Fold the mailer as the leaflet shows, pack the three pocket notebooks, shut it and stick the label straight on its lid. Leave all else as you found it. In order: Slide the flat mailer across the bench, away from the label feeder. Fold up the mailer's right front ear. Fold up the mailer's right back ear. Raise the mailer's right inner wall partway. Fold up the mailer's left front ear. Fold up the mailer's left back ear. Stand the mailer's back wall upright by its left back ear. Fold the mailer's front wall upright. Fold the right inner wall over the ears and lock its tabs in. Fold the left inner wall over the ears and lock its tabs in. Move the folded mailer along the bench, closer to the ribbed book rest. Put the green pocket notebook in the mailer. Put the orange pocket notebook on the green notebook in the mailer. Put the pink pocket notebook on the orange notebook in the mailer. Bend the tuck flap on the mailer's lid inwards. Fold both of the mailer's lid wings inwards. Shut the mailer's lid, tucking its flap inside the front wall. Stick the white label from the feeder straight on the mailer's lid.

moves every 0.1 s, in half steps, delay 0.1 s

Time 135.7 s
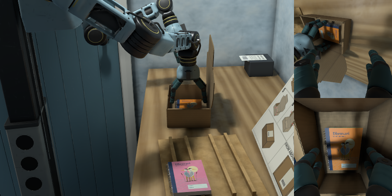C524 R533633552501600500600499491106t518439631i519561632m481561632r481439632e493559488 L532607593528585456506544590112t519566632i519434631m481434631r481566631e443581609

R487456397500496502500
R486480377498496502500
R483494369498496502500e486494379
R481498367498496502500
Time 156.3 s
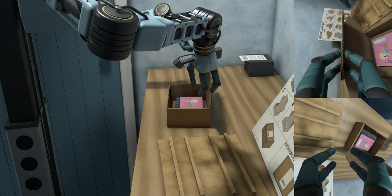C524 R538601497503594535466469589032t518476631i519524631m481524631r481475631e481540426 L545590567554543427442582505000t519505630i519492631m481493630r481506631e440580615

R500498504500494496500 Lt500491496i500519490m500517491r500483491
R502498506500488494500 Lt500499500i500499500m500501500r500501500
R503498508501480490500 Lt500502500i500498500m500498500r500502500
R505500508503474488500 L496498506t500504500i500496500m500496500r500504500
R505500508505470486500 L485488519500500502500t500511499i500491499m500490499r500510499
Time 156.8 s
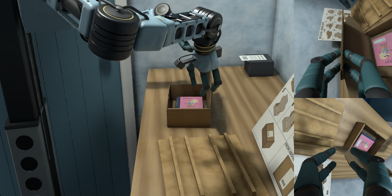C524 R539600498504594535460470586032t518476631i519524631m481524631r481475631e482540426 L545590567554543428442582505000t519506631i519490632m481491631r481508631e440580615

R507498508505468484500 L472476536500500504500t500518500i500484499m500483499r500515500
R505498510503466482500 L463468551503500510500t500514500i500488500m500487500
R505498510503466482500 L464468559505500514500i500494500m500493500
R507498510503468484500 L484482555512498523500
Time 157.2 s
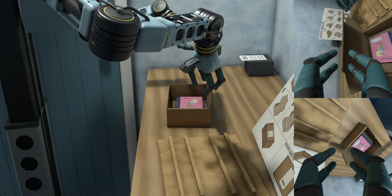C524 R541600499506592538441472576032t518476631i519524631m481524631r481475631e481540426 L541587572553545428440580506029t519522631i519477631m481478631r481520631e437579619

R509498509505468484500 L505500546516494533500
R509498509505468484500 L521512537519492539500r500501500
R509500507505468484500 L524514534521492539500
R507498508503468484500 L524514534521492539500
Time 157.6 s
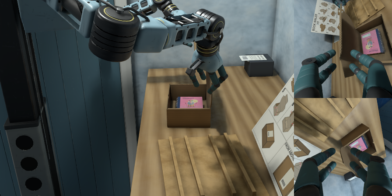C524 R542600501507591542424478561032t518476631i519524631m481524631r481475631e482541427 L541587581545560434427567510032t519524631i519476631m481476631r481524631e442575625

R505498508503468484500e506498504 L522514535521492539500
R505498510505468482500 L522514535521492539500
R507498508505468482500 L522514535521492539500
R507498508503466484500 L524514532521492539500
